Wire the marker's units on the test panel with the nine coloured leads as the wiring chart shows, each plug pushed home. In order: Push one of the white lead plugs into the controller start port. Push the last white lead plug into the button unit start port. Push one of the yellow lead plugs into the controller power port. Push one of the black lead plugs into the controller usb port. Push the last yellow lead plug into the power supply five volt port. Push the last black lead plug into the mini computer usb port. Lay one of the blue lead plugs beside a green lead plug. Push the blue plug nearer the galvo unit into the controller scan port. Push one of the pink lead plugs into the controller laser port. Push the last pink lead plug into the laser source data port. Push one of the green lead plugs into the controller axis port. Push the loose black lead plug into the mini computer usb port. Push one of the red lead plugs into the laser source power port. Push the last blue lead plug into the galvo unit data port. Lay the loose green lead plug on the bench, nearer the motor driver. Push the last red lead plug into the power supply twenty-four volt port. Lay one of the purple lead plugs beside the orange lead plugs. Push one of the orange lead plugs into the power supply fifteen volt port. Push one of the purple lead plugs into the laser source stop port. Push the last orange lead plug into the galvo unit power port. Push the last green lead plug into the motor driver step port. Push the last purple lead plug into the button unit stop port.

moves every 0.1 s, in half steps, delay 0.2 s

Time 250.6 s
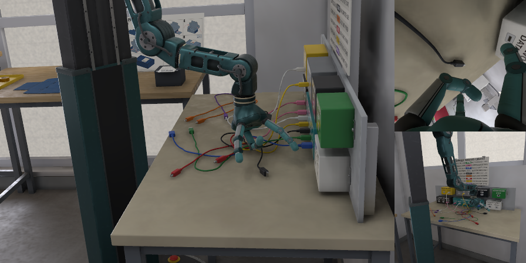C519 R534631559522577440527436428123t500528603i578545650m421545650e467555604

Rt500501502
Ri493496502m506497503
Ri491495503m510494503
Rt500499498i478487507m522487508
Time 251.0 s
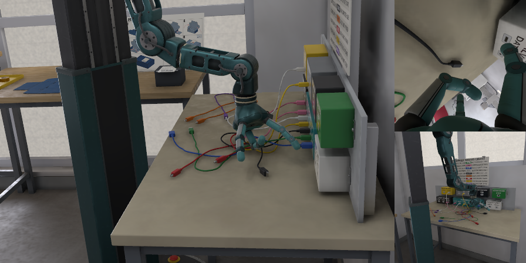C519 R534631559522576439527435429123t500529605i578545650m422545650e467555604

Rt500499497i478487506m522487506
Ri478487504m522487504
Ri478487501m522487502
Ri478487499m522487499
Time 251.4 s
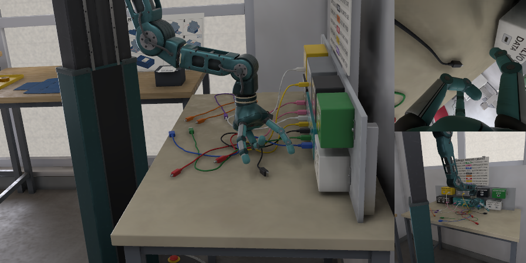C519 R534631559523576439527435428093t500529603i558534657m441534657e467555604

Ri481489498m519489498
Rt500500501i486492497m514492497
Ri490494496m510494496
Rt500500501m507496496
